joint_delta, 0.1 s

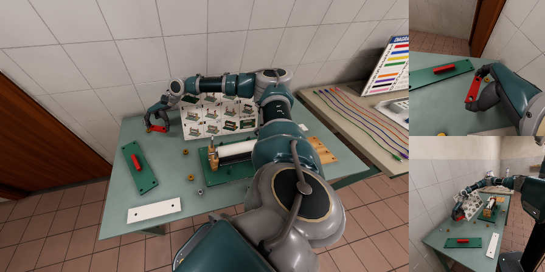R joints 85 62 -96 92 111 -44 -9, 566 -190 134, -17 27 -95, 83 56 1, 75, tips 15 2 125, 24 92 126, 6 92 125, -10 43 55, -22 42 51. Torso joints 692. Base. Head -43 52. Camera 109 -56 606, 45 -42 -79, -68 -73 0

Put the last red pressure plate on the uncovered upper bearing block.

R484518547483606370289485t501521500i500491501m500489499r500500500l500500500 B500500500
